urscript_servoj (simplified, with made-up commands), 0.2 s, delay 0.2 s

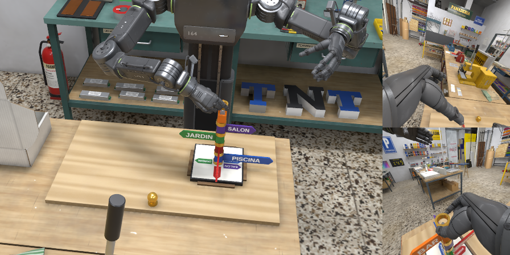R joints 65 27 -63 94 95 -53 29, 494 73 294, -46 57 -68, 76 65 3, 18, tips 13 17 104, 12 57 105, 6 37 53, -8 35 47, -18 35 43. L joints 55 66 -16 103 89 -69 63, 545 302 496, 24 -80 -55, -96 -28 0, 81, tips 13 10 103, 18 -89 104, 3 -89 105, -11 -90 102, -24 -88 86. Torso joints 845. Base. Camera 1658 74 1154, -77 -6 -64, -11 99 3
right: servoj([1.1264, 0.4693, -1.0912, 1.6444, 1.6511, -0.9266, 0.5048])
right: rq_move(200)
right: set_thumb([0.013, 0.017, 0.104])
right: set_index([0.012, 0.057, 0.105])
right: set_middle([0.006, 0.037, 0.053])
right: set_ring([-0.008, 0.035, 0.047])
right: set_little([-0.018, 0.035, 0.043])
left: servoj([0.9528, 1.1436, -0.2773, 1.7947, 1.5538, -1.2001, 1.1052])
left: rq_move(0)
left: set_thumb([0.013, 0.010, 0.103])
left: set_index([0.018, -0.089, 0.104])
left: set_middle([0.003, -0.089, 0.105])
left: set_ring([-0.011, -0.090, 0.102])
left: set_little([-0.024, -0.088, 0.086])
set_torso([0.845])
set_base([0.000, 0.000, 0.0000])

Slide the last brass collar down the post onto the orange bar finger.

right: servoj([1.0632, 0.4697, -1.0899, 1.6309, 1.6515, -0.8861, 0.4434])
right: rq_move(248)
right: set_thumb([0.014, 0.035, 0.100])
right: set_index([0.015, 0.040, 0.100])
right: set_ring([-0.008, 0.036, 0.047])
set_base([0.000, 0.000, 0.0002])
